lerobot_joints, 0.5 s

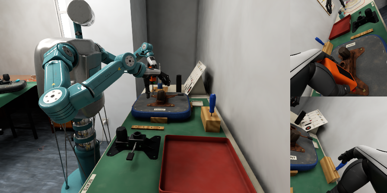R joints 38 58 -22 126 62 -59 13, 499 -218 266, 28 20 -94, 77 53 34, 96, tips 15 -12 123, 23 106 124, 6 106 125. L joints 47 48 -19 108 82 -92 -25, 472 262 239, -2 1 -100, -48 88 2, 36, tips 16 -22 124, 22 -73 126, 4 -74 125. Torso joints 298. Base. Camera 481 -987 492, -5 95 -32, 100 4 -5
{"right_j1.pos": 38.2, "right_j2.pos": 58.4, "right_j3.pos": -22.5, "right_j4.pos": 125.7, "right_j5.pos": 62.2, "right_j6.pos": -58.8, "right_j7.pos": 12.6, "right_grip.pos": 100, "right_thumb_x.pos": 15.1, "right_thumb_y.pos": -12.0, "right_thumb_z.pos": 123.1, "right_index_x.pos": 23.3, "right_index_y.pos": 105.5, "right_index_z.pos": 124.3, "right_middle_x.pos": 6.2, "right_middle_y.pos": 106.3, "right_middle_z.pos": 125.3, "left_j1.pos": 47.2, "left_j2.pos": 48.3, "left_j3.pos": -18.9, "left_j4.pos": 107.6, "left_j5.pos": 81.9, "left_j6.pos": -91.9, "left_j7.pos": -24.6, "left_grip.pos": 38, "left_thumb_x.pos": 15.8, "left_thumb_y.pos": -22.2, "left_thumb_z.pos": 124.3, "left_index_x.pos": 21.6, "left_index_y.pos": -72.7, "left_index_z.pos": 125.7, "left_middle_x.pos": 4.1, "left_middle_y.pos": -73.8, "left_middle_z.pos": 125.0, "t1.pos": 297.6, "forward.pos": 0.0, "left.pos": 0.0, "turn_left.pos": 0.0}

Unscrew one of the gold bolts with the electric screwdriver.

{"right_j1.pos": 38.3, "right_j2.pos": 58.3, "right_j3.pos": -22.5, "right_j4.pos": 125.6, "right_j5.pos": 62.1, "right_j6.pos": -58.9, "right_j7.pos": 12.6, "right_grip.pos": 100, "right_thumb_x.pos": 15.0, "right_thumb_y.pos": -12.0, "right_thumb_z.pos": 123.1, "right_index_x.pos": 22.7, "right_index_y.pos": 105.7, "right_index_z.pos": 124.3, "right_middle_x.pos": 6.2, "right_middle_y.pos": 106.3, "right_middle_z.pos": 125.3, "left_j1.pos": 45.9, "left_j2.pos": 48.4, "left_j3.pos": -18.9, "left_j4.pos": 107.7, "left_j5.pos": 81.4, "left_j6.pos": -90.8, "left_j7.pos": -25.3, "left_grip.pos": 22, "left_thumb_x.pos": 18.8, "left_thumb_y.pos": -52.1, "left_thumb_z.pos": 114.3, "left_index_x.pos": 20.4, "left_index_y.pos": -49.2, "left_index_z.pos": 118.8, "left_middle_x.pos": 4.3, "left_middle_y.pos": -65.6, "left_middle_z.pos": 122.1, "t1.pos": 297.6, "forward.pos": 0.0, "left.pos": -0.1, "turn_left.pos": 0.0}
